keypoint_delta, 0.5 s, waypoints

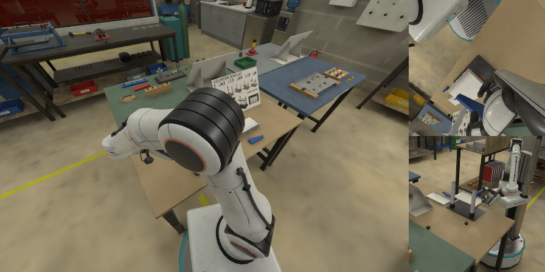R -79 532 438, 78 1 63, 2 100 -4, 25, tips 23 34 155, 24 99 156, 9 62 105, -14 57 94, -31 55 85. Base. Head -11 49. Camera 756, 0 76 65, 100 0 0

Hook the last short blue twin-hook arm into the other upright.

R498434522552524402532528430t500499500i500500500m500500500r500500500l500500500 B500500500
